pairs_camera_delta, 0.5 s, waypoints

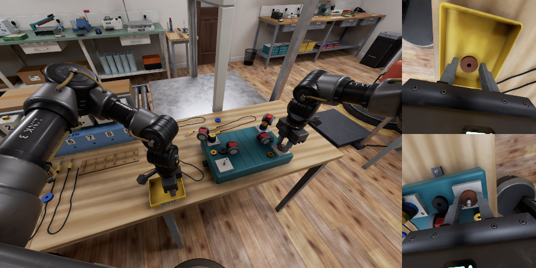R 351 53 678, 0 71 70, 31 67 -68, 32. L -114 210 618, 0 71 70, -27 -67 69, 43. Base. Camera 604, 0 -71 -70

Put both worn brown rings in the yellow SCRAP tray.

R: position x=-47 y=-33 z=-63 rotation rx=+0.1 ry=+0.0 rz=+0.0 grip=-32 | L: position x=+0 y=-55 z=-54 rotation rx=+0.1 ry=+0.0 rz=+0.0 | base forward=+0 left=+0 turn_left=+0.0
